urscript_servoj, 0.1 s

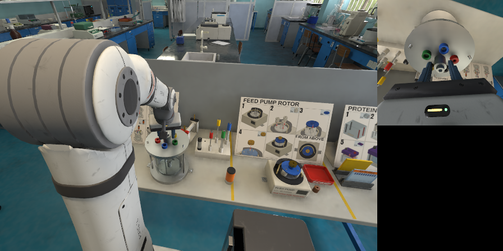R joints 84 4 120 6 38 -17, 122 -461 989, 10 -30 -95, 95 32 0, 40. Torso joints 412. Base. Head -80 37. Camera -62 64 1458, 14 -78 -60, -98 -17 0
servoj([1.4695, 0.0776, 2.0920, 0.1108, 0.6602, -0.2980])
rq_move(162)
set_torso([0.412])
set_base([0.000, 0.000, 0.0000])
set_head([-1.3972, 0.6485])

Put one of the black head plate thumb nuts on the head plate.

servoj([1.4722, 0.0493, 2.0509, 0.1029, 0.7302, -0.2896])
set_base([0.000, 0.000, -0.0005])
